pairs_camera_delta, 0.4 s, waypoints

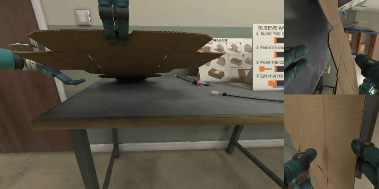R -50 -133 212, -8 62 78, 12 79 -61, 44, tips 0 -31 145, 12 30 147, -12 30 147. L -263 -102 432, 98 14 16, 18 -93 -32, 70, tips 0 44 145, 12 -43 147, -12 -43 147. Base. Head -4 20. Camera 943, 0 -94 -34

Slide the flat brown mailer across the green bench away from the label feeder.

R: position x=+1 y=+11 z=+0 grip=+1 thumb thumb_x=+0 thumb_y=+0 thumb_z=+0 index index_x=+0 index_y=+0 index_z=+0 middle middle_x=+0 middle_y=+0 middle_z=+0 | L: position x=+78 y=+5 z=+5 rotation rx=+0.0 ry=+0.1 rz=+0.0 grip=+1 thumb thumb_x=+0 thumb_y=+1 thumb_z=+0 index index_x=+0 index_y=-1 index_z=+0 middle middle_x=+0 middle_y=-1 middle_z=+0 | base forward=+0 left=+0 turn_left=+0.0
